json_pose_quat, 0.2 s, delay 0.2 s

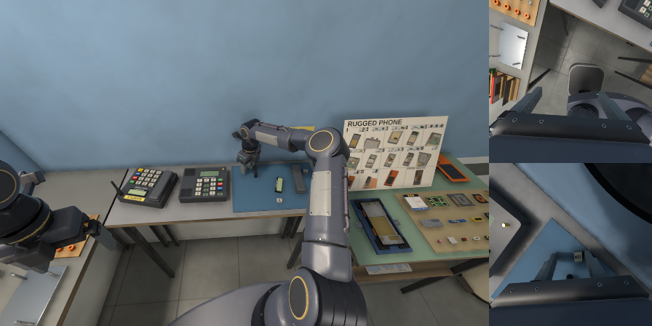R 625 -264 25, 6 4 -100, 49 -87 0, 55. L 300 232 289, 0 0 -100, 0 -100 0, 110. Base. Camera 48 -29 702, 65 -25 -72, -35 -94 0
{"right": {"position": [0.625, -0.264, 0.025], "rotation": [0.010, -0.967, -0.252, -0.034], "gripper": 0.055}, "left": {"position": [0.300, 0.232, 0.289], "rotation": [0.001, -1.000, 0.000, 0.001], "gripper": 0.110}, "base": [0.000, 0.000, 0.000]}

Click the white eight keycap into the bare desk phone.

{"right": {"position": [0.624, -0.265, 0.024], "gripper": 0.015}, "left": {"position": [0.300, 0.231, 0.289], "rotation": [0.000, -1.000, 0.000, 0.001]}}
